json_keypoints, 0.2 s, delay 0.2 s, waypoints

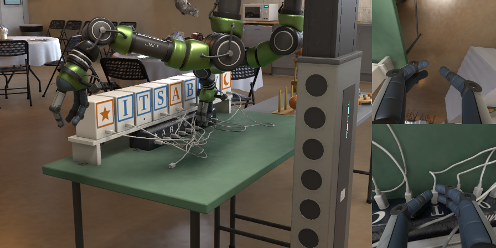R 447 -230 836, 5 15 -99, -9 99 14, 5, tips 0 -11 144, 12 11 146, -12 13 147. L 380 590 1022, 26 0 -97, 0 100 -1, 21, tips 0 19 146, 12 -19 146, -12 -19 146. Base. Camera -579 1534 1328, 52 -82 -24, -85 -53 -1
{"right": {"points": [441.0, -247.8, 954.8, 448.3, -242.6, 834.4, 445.9, -217.6, 838.1], "thumb": [0.0, -10.7, 144.0], "index": [11.5, 10.7, 146.0], "middle": [-11.5, 12.8, 147.2]}, "left": {"points": [349.1, 590.2, 1138.2, 380.4, 610.3, 1022.3, 380.5, 569.1, 1022.5], "thumb": [0.0, 19.5, 145.5], "index": [11.5, -18.7, 146.4], "middle": [-11.5, -19.0, 146.3]}, "base": [0.0, 0.0, 0.000]}

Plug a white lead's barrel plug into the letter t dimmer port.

{"right": {"points": [440.2, -248.0, 956.3, 448.9, -250.5, 834.8, 445.3, -209.8, 840.8], "thumb": [0.0, -20.7, 145.3], "index": [11.5, 19.3, 146.8], "middle": [-11.5, 19.4, 146.1]}, "left": {"points": [348.6, 590.7, 1138.1, 380.0, 610.7, 1022.1, 380.1, 569.5, 1022.4], "thumb": [0.0, 20.1, 145.6], "index": [11.5, -19.4, 146.8], "middle": [-11.5, -19.1, 146.8]}, "base": [-0.1, 0.3, 0.000]}
